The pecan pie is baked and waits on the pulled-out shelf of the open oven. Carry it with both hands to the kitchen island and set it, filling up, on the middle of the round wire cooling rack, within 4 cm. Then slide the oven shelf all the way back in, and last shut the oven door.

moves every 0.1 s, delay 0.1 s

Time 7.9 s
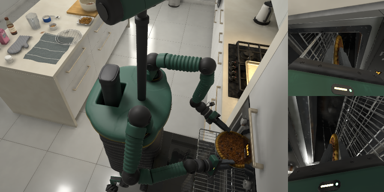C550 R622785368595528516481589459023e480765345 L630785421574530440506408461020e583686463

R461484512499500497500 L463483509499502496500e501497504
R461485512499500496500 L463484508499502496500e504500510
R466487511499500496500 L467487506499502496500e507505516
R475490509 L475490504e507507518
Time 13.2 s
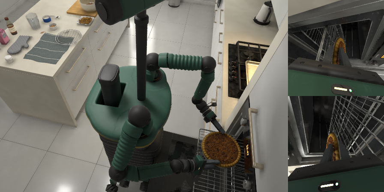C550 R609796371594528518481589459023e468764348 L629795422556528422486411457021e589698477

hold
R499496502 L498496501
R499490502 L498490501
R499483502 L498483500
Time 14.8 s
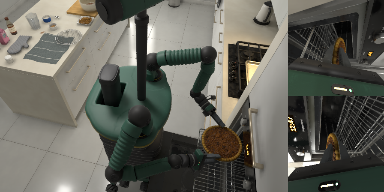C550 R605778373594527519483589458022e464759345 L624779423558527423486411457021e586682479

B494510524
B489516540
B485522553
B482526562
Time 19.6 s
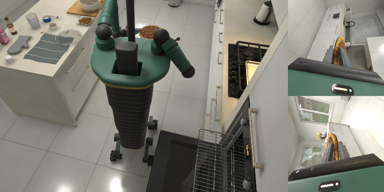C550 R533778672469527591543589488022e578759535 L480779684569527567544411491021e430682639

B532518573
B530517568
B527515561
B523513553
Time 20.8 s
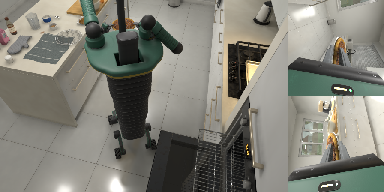C550 R474778706439527575545589504022e564759595 L420778699541527587545411507021e388682641

B529498544
B536498553
B541498561
B544498568
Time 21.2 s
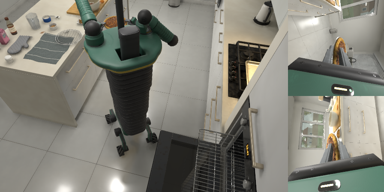C550 R448778722428527564544589511022e554759625 L396779707527527592543411514021e374682642

B547498573
B550499576
B551499578
B551499579
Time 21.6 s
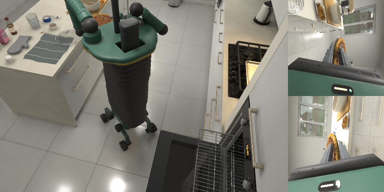C550 R407778735415527546540589521022e532759665 L360779708505527596539411524021e353682640

B550498578
B549498575
B546498570
B542499564
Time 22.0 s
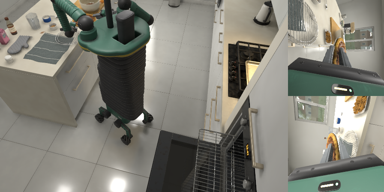C550 R364778738407527525534589529022e503759699 L324779701483527595532411532021e333682634

B537498558
B532498550
B526498540
B520499530
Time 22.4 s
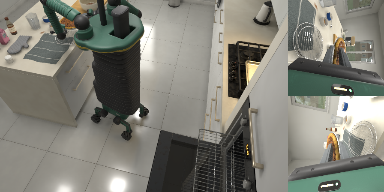C550 R335779734404528511530589534022e479759717 L301779692469527591527411536021e321682627

B513499520
B506500509
hold
hold
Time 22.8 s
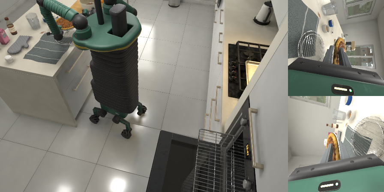C550 R328778733404527507528589535022e472759721 L296779689465527590525411537021e318682625

hold
hold
hold
hold
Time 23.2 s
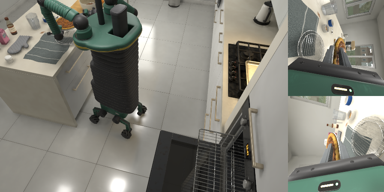C550 R329778733404527507528589535022e472759721 L297779689465527590526411537021e319682625

hold
hold
R499504502500500500500 L499504502
R494511508 L495512507
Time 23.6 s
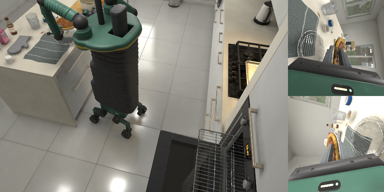C550 R329779733404527507528589535022e472759722 L296779690465527590526411537021e318683626

R489520514501499500500 L490520513
R486526518 L487525518500499501500
R485531521502500500506 L486529521
R485533521501500500500 L486531521
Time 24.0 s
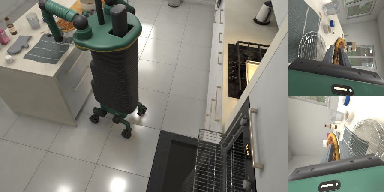C550 R322790741404527506527590535022e465758729 L291791697465527590526411537021e317694629

R484533521501499500500 L486532521500499501500
R484533521 L487532521
R486531518 L488530519
R488529515 L490527516
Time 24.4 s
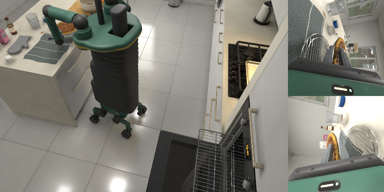C550 R315805751404526504526590535022e453757737 L284805707463526589526411537021e318710632

R491525510 L494524511499499501500
R494523506502500500500 L497522508
R496522503 L498521506500500501500
R497522502 L498520504
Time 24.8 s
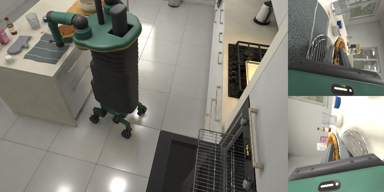C550 R312817756403525504525590536022e444759738 L281817711463527589526411538021e320723633

R497518501e483503501 L499517503
R498513500 L500512503
R500507499 L501505501
L502499500
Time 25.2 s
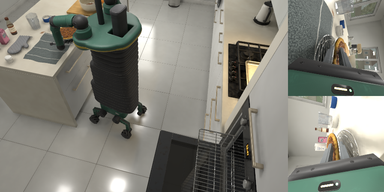C550 R311823757403526504526590536022e439760738 L280824712462527589525411538021e323730633

hold
R501497497
L502497499
R500500497 L502499500
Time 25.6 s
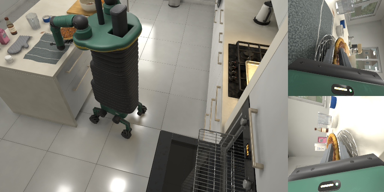C550 R311823757403526505526590536022e439760738 L280823712463527589526411538021e323731633

R500502497 L502501500
R501504497 L502502499
R501504497 L502502499
R501503497 L502502499
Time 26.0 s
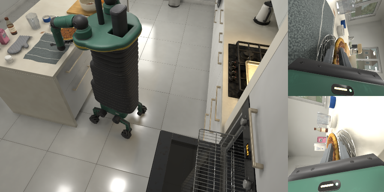C550 R311826757403526505526590536022e438761738 L280826712462527589525411538021e323733633

R501503497 L502502499
R501497498500500500500 L501497498500500500500
R501497497501500499500 L502497499
R500498498501500499500
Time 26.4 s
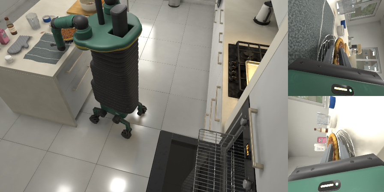C550 R311826757404526505526590535022e438761737 L280826712462527589525411538021e323733633

hold
hold
hold
R501497497501500500514 L502497499500501501516
R500498497502499499500 L502498500
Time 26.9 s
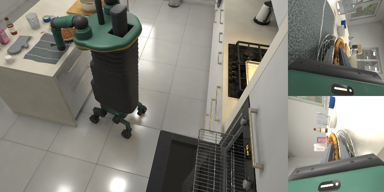C550 R311826757403526505526590535024e438761737 L280826712462527589525411538021e323733633

hold
L502499498
hold
R507497498 L502497493
